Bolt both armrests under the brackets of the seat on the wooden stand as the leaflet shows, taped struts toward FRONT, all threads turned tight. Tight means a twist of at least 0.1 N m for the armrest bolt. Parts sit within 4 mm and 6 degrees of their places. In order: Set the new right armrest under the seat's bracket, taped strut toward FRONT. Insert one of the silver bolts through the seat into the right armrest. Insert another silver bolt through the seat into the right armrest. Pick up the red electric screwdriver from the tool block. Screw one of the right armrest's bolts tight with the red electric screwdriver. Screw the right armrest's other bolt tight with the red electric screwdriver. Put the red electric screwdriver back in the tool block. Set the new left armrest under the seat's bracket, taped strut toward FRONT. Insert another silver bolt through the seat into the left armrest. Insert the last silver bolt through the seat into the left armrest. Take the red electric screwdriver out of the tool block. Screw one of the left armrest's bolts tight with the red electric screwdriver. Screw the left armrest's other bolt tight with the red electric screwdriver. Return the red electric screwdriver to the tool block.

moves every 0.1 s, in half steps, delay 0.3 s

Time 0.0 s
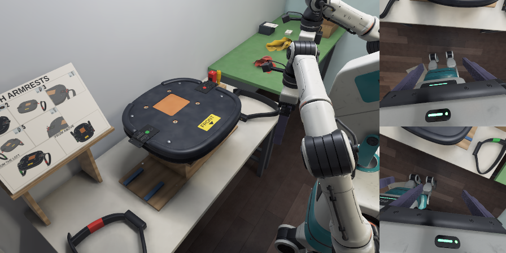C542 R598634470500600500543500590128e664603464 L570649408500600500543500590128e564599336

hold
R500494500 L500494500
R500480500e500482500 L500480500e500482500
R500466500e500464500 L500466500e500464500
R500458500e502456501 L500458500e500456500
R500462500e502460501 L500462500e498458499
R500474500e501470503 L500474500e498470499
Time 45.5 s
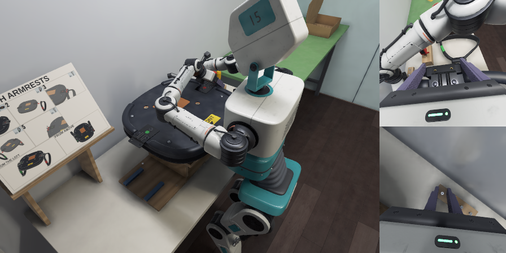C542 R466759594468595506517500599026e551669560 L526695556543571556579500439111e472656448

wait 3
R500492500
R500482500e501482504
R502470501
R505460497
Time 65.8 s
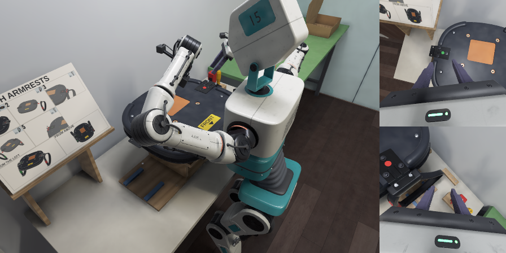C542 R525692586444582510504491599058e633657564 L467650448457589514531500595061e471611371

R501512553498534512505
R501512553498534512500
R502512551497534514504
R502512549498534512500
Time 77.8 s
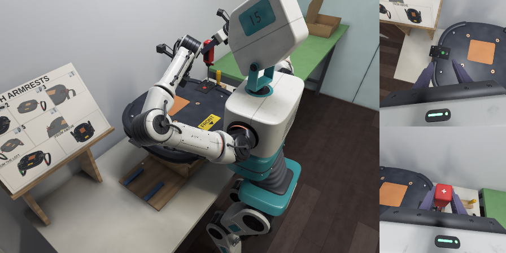C542 R513650560443571541558499582042e608634569 L467650448457589514531500595061e471611371

R509482492
R517486487500502500500
R528492480500504500500
R533496477500504500500
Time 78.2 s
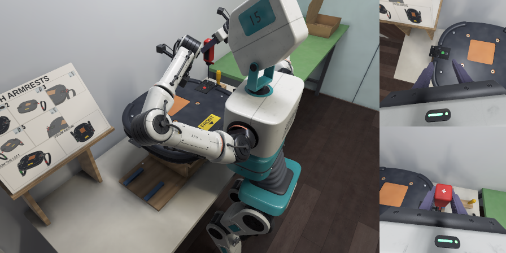C542 R514647559443571541558500582042e608633569 L467650448457589514531500595061e471611371

R533500477500504500500
R528500480
R520500484500502500500
R514500490
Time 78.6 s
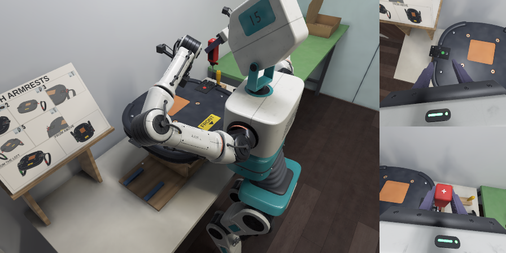C542 R520646554444571543560500580042e610632568 L467650448457589514531500595061e471611371

hold
hold
hold
R499502497
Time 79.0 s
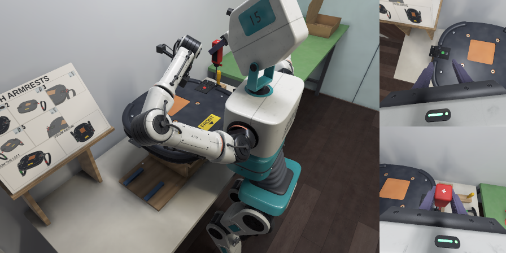C542 R523646552444571543561500579042e611632568 L467650448457589514531500595061e471611371

R499508497
R499512497
R501512498
R501514498
R500516500
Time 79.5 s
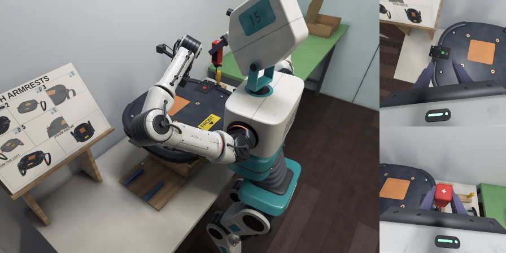C542 R523647552444571543561500579042e611632568 L467650448457589514531500595061e471611371

R500516500
R500520500
hold
hold
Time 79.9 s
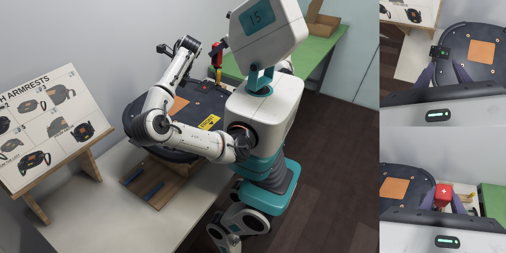C542 R523650551444570544561500579042e611633568 L467650448457589514531500595061e471611371

R499522502
hold
hold
hold
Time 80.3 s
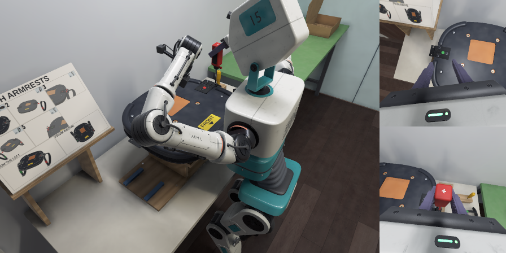C542 R523650551443570544561499579042e611633568 L467650448457589514531500595061e471611371

hold
R499522504
hold
R499522502
